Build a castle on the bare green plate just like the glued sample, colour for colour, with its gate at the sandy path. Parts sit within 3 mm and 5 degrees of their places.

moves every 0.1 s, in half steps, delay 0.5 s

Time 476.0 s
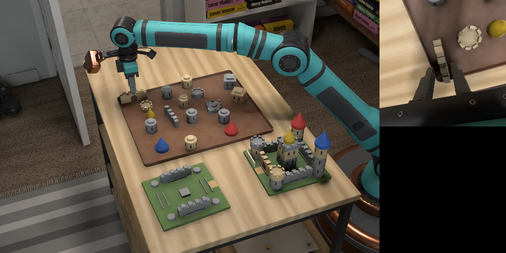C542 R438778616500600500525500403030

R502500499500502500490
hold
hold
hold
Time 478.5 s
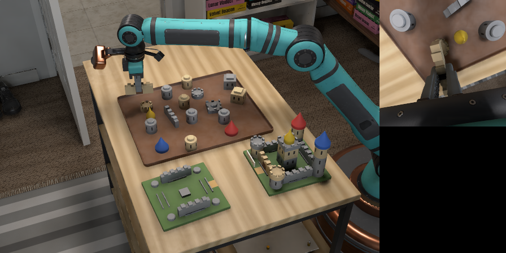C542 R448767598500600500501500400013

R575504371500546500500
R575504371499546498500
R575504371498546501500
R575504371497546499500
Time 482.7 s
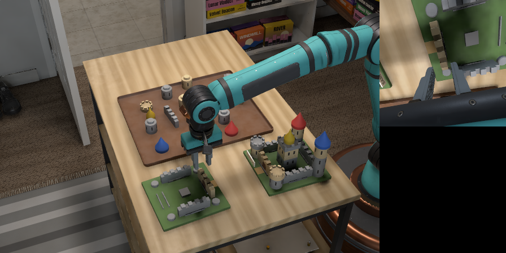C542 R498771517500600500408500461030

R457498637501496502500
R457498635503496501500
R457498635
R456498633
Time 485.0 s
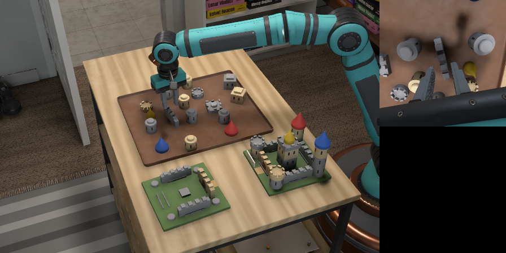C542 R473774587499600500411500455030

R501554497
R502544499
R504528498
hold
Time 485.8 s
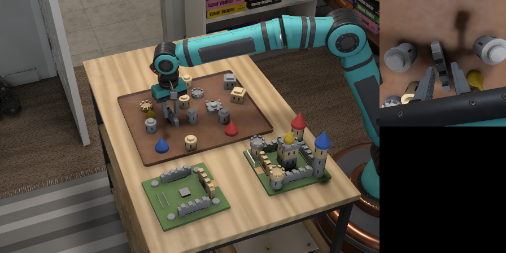C542 R473785587500600500410500456030

hold
R502498499500500500480
hold
hold
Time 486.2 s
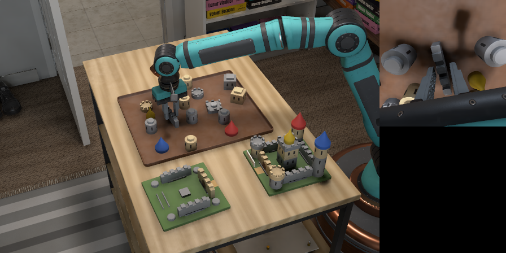C542 R473786587500600500410500456020

hold
hold
hold
R502478499
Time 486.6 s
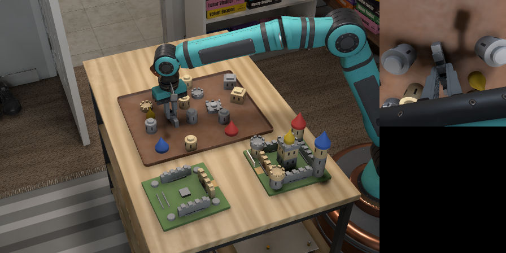C542 R473786587500600500410500456013

R502458495
R501426482
R501406462
R499414428502502499500
R496434397
R496464371
R495482358500502500500
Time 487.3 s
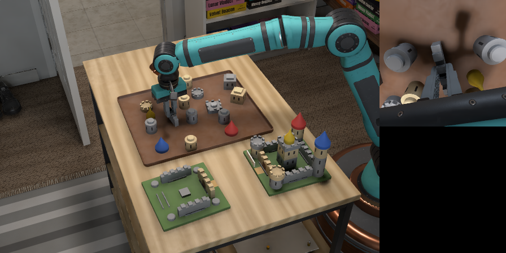C542 R473781586500600500410500456013

R495492354498502501500
R495494354498504501500
R495498354
R495498354
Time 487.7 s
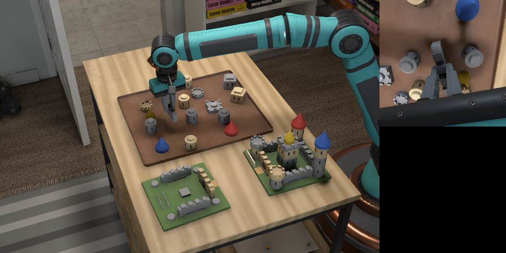C542 R473770573500600501410501457013

R494498352
R495498354498502501500
R495496354498504501500
R495498354
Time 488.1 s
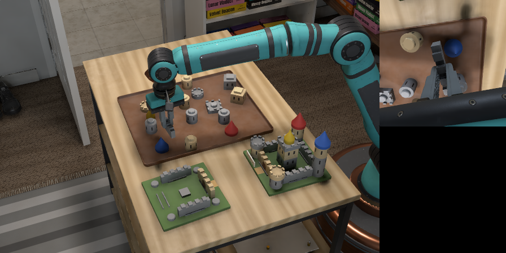C542 R472769551500600501409500458013

R494498352
R495500354499502498500
R495512360
R496526371500502500500
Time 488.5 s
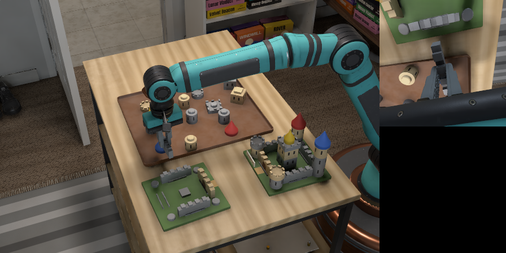C542 R471770528500600501409500459013

R497542403498502501500
R499548439
R501538471498502501500
hold
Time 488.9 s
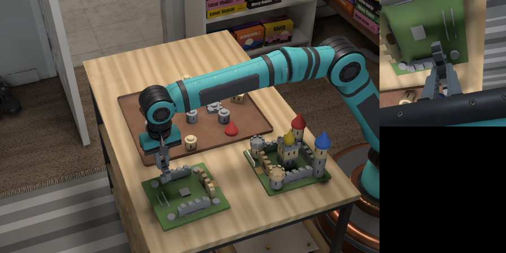C542 R470770505500600501408500461013

hold
hold
hold
hold
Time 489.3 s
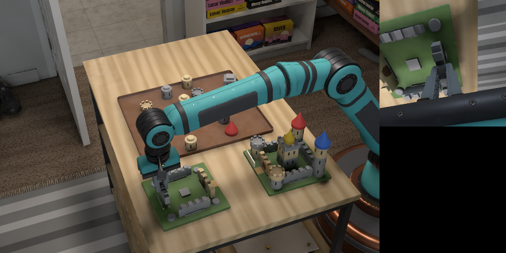C542 R469777492500600500408500461013

hold
R500498504
hold
R501498506
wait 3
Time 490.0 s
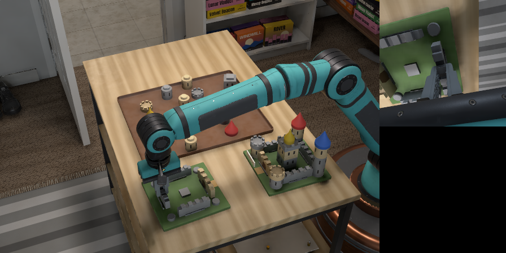C542 R469778492500600500408500462013

hold
R503510501
R504522500
R504532500
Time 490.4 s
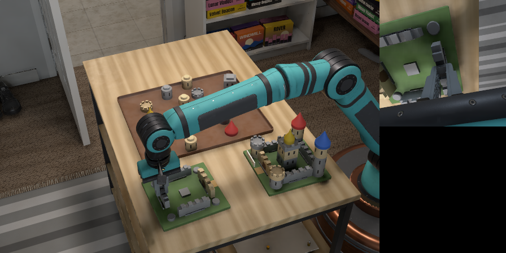C542 R469778492500600500408500462013

R503532501
R503522501
R501512502500500500513
hold
hold
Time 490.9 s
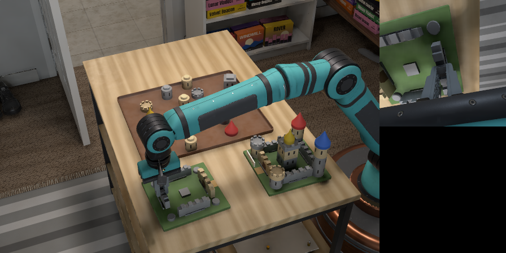C542 R469780492500600500408500462013

hold
R503494501
R503476501
R501454508
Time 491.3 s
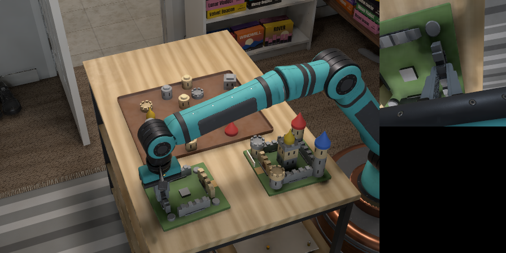C542 R469784492500600500408500462026

R498428529
R492416560500498500530
R488430597
R483454625500496500500
R479478642500496500500
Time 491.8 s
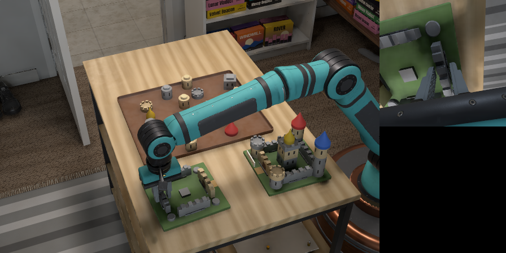C542 R470783492500600500408500462026

R478490649500496500500
R477494652500496500500
R478496654500496500500
R478496654501496502500
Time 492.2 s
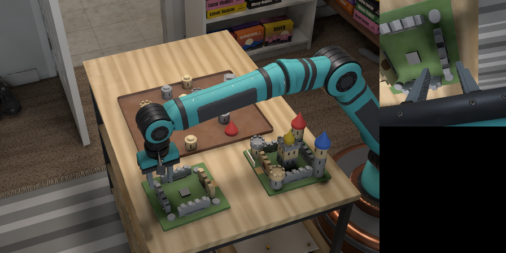C542 R468772502500600500408500461056

R480498653501496502500
R480498653501496502500
R480498653502496499500
R479500651502496499500
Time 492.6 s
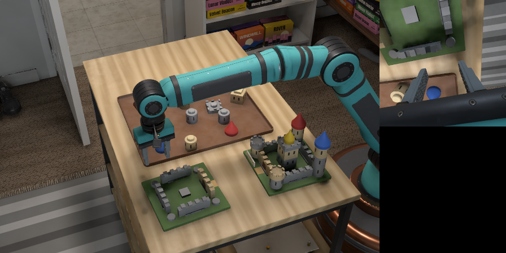C542 R464770524500600500409500459056

R480504644502496499500
R484512618
R489520590501496502500
R495516553501498502500
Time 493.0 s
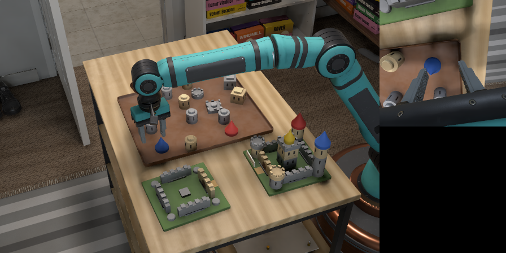C542 R460771548500600500410500457056

hold
R501502508
R503498501
hold
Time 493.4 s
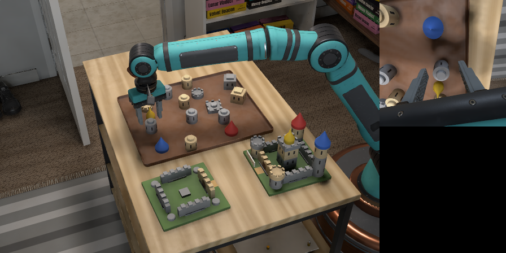C542 R457772570501600500411500455056

hold
hold
hold
R503496497
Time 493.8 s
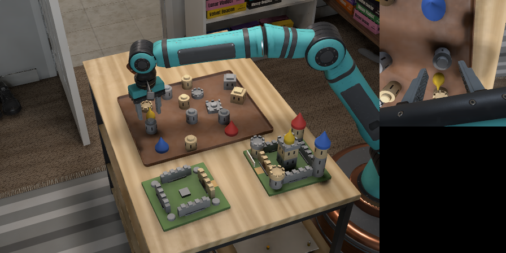C542 R456774574500600500411500454056

R504496494
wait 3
R502498499
hold
hold
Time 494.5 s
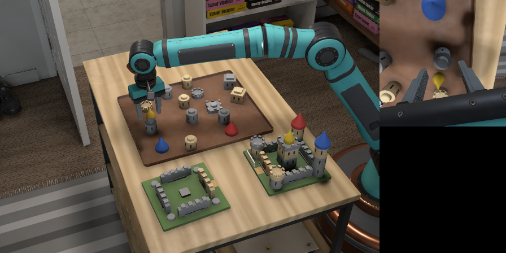C542 R456774574500600500411500454056

R502510499
R500524500
R501544502
R501556502
R503554501
R504546498
R504528498
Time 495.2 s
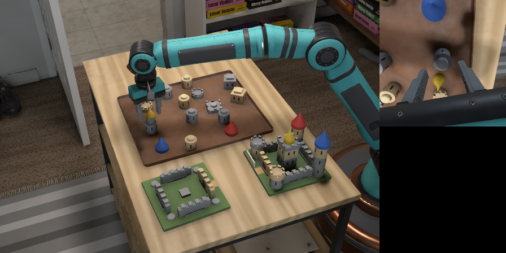C542 R456775574500600500411500454056

hold
hold
R502498499500498500490
hold
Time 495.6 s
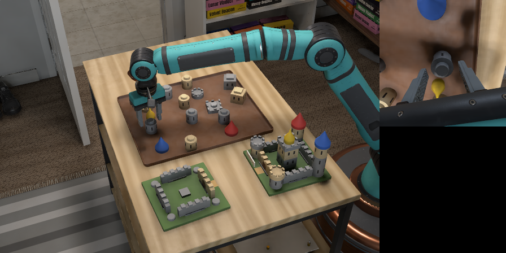C542 R456783574500600500411500454056

hold
hold
R502498499500500500482
hold
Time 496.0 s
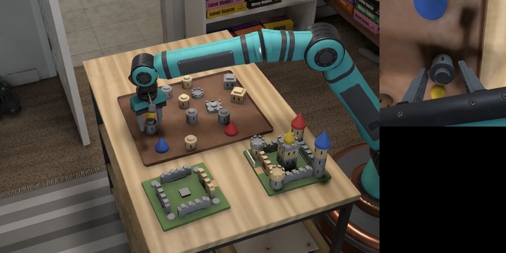C542 R456786574500600500411500454056

hold
hold
hold
hold
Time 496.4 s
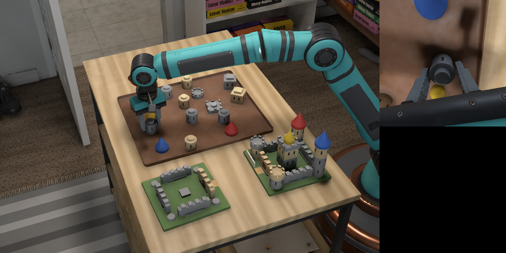C542 R456786574500600500411500454039

R501478497
R502458495
R503426477500496500500
R507410456500490500500
R509418420500478500500
R511438390500466500500
R510464369500460500500
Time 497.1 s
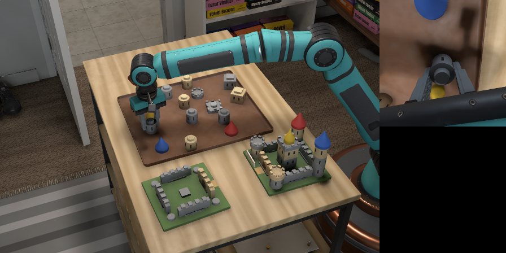C542 R456784574500600500411500454038

R512480357500456500500
R511486355500456500500
R513488355500454500500
R513490355498454501500
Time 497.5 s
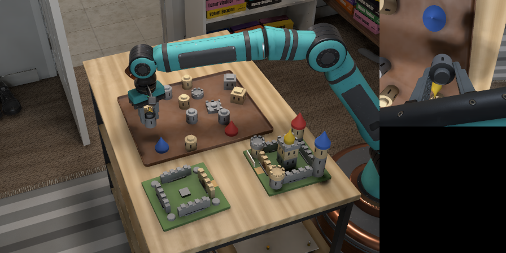C542 R457772565500600500416500446038

R513492355498454501500
R513494356498456501500
R511498362498458501500
R510508384500466500500
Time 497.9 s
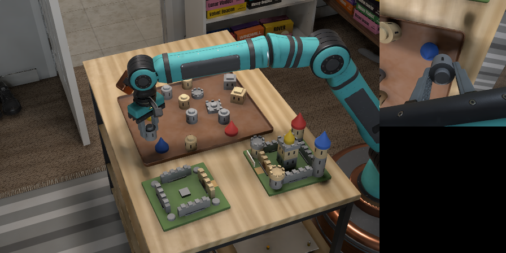C542 R458770543500600501431501427038

R508516414500474500500
R506516449
R505510476498492501500
hold
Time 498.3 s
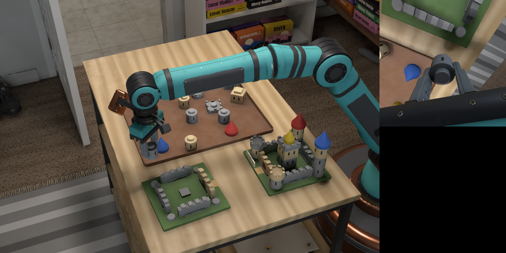C542 R460769520500600501451501413038

hold
hold
hold
hold
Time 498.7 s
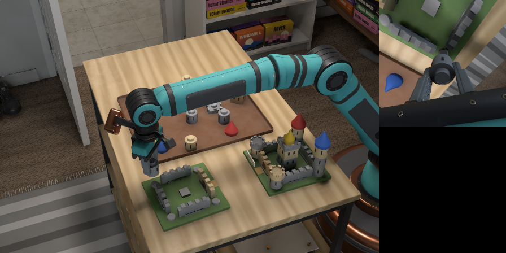C542 R461772509500600501461501408038

hold
R500498504
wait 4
R504516500
R506536499
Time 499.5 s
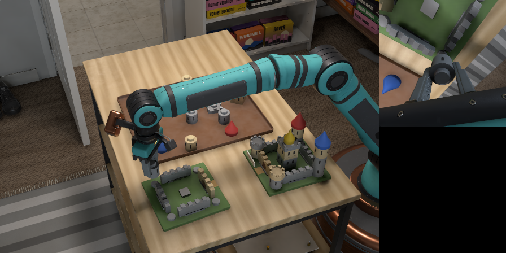C542 R461772509500600500462500408038

R508552499
R507556497
R505550498
R504540500500500500500
R503524501
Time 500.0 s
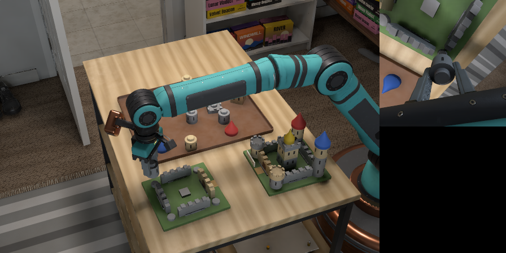C542 R461773510500600500462500408038

R503512501500500500514
hold
hold
hold
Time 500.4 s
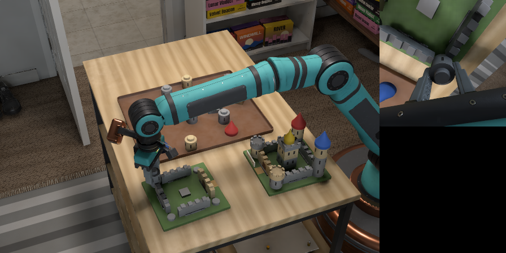C542 R462782509500600500462500408038

R501494502
R501478502
R502458505
R507430521
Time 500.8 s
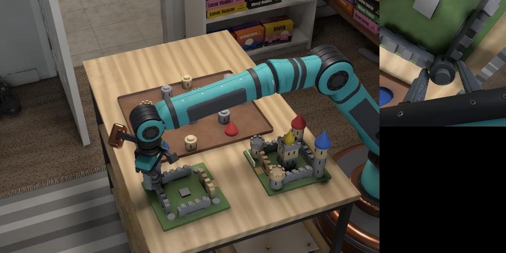C542 R462784509500600500462500408052

R514414542500500500504
R521422578
R529444605500502500500
R534472627
R536488637
